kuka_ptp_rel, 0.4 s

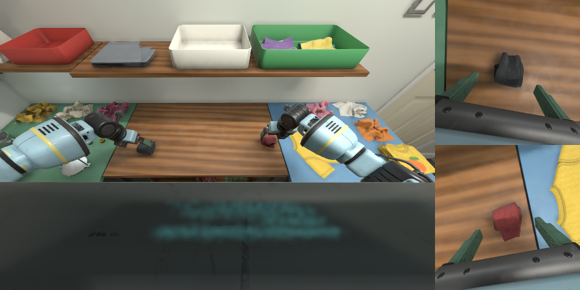R joints 52 39 -55 86 45 -74 38, 542 -280 871, 34 0 -94, 1 -100 0, 104. L joints 59 60 -71 92 62 -58 25, 495 388 874, 34 -5 -94, -16 -99 0, 110. Torso joints 520. Base. Head 0 54. Camera 80 0 1434, 58 0 -81, 0 -100 0

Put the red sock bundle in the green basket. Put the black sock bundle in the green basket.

R: PTP_REL {A1 -0.27, A2 -1.16, A3 -0.27, A4 -2.61, A5 -0.54, A6 1.64, A7 -0.92}
L: PTP_REL {A1 -0.72, A2 -1.39, A3 -0.20, A4 -2.01, A5 -0.77, A6 1.02, A7 0.15}
